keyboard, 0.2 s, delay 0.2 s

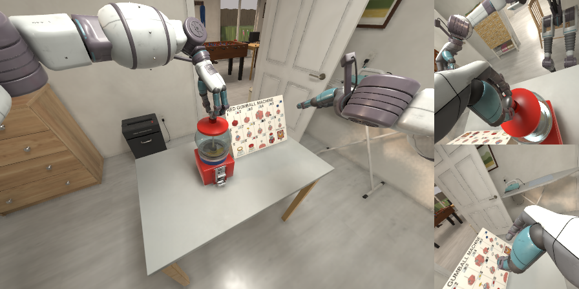R 335 235 493, -35 57 74, 91 0 42, 27, tips 21 25 153, 22 92 155, 9 54 93. L -18 275 509, 1 100 1, -70 0 71, 25, tips 21 -35 152, 33 -81 154, 8 -79 154. Base. Head 0 41. Camera 1377, 0 66 75, 100 0 0

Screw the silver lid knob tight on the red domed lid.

L> d1 s1 e22 x15 thumb -2 12 6 index 1 -7 2 middle 0 -5 3
